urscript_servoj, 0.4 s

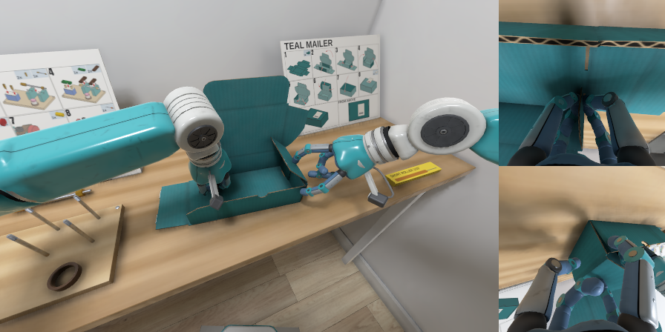R joints 28 44 -51 101 60 -42 -30, 446 -131 886, 32 61 -73, 12 74 67, 39, tips 0 -12 123, 56 0 124, 0 40 124, 17 0 79. L joints 35 16 -54 87 22 -86 32, 446 86 838, 29 1 -96, -85 47 -25, 0, tips 0 7 119, 6 0 122, 0 -6 122, -9 0 123. Torso joints 569. Base. Head 1 43. Camera 157 1 1168, 73 1 -68, 1 -100 0
servoj([0.4936, 0.7602, -0.8947, 1.7566, 1.0519, -0.7376, -0.5221]) # right
rq_move(177) # right
set_thumb([0.000, -0.012, 0.123]) # right
set_index([0.056, 0.000, 0.124]) # right
set_middle([0.000, 0.040, 0.124]) # right
set_ring([0.017, 0.000, 0.079]) # right
servoj([0.6143, 0.2769, -0.9378, 1.5240, 0.3920, -1.5000, 0.5600]) # left
rq_move(255) # left
set_thumb([0.000, 0.007, 0.119]) # left
set_index([0.006, 0.000, 0.122]) # left
set_middle([0.000, -0.006, 0.122]) # left
set_ring([-0.009, 0.000, 0.123]) # left
set_torso([0.569])
set_base([0.000, 0.000, 0.0000])
set_head([0.0139, 0.7547])

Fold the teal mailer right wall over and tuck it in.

servoj([0.6733, 0.7079, -0.9964, 1.5987, 1.3332, -0.8611, -0.8356]) # right
rq_move(188) # right
set_index([0.053, 0.000, 0.124]) # right
set_middle([0.000, 0.034, 0.122]) # right
servoj([0.6078, 0.2709, -0.9457, 1.4888, 0.3956, -1.4751, 0.5516]) # left
set_thumb([0.000, 0.003, 0.117]) # left
set_index([-0.010, 0.000, 0.113]) # left
set_middle([0.000, 0.009, 0.113]) # left
set_ring([0.006, 0.000, 0.114]) # left
set_base([0.000, 0.000, -0.0002])
set_head([0.0124, 0.7541])
